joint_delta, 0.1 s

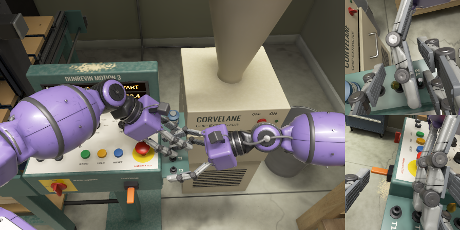R joints 111 41 -85 105 -51 17 -52, 450 284 929, -22 90 -38, 97 23 -1, 96. L joints -39 109 58 106 142 -52 107, 516 281 930, 15 -64 -76, -97 -23 0, 56. Torso joints 341. Camera 120 218 1534, 62 12 -78, 19 -98 0

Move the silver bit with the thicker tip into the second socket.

R520507507504508507515499 L520486516504489472527499
